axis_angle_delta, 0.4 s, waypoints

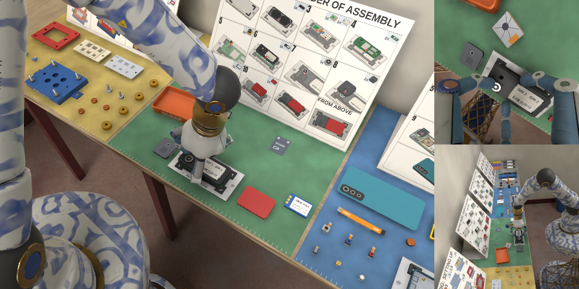R 416 31 34, -2 22 -97, 11 -97 -23, 49, tips 0 -30 133, 31 16 136, -30 15 135. Base. Camera 141 -272 647, 44 39 -81, 65 -76 -1

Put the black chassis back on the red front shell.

position: 0.0 -0.1 -0.4; rotation: -0.05 -0.29 0.96 0.5; gripper: 3.4; thumb: 0.0 0.0 0.0; index: -0.5 -0.1 -0.2; middle: 0.5 0.0 -0.2
base: 0.0 0.0 0.0
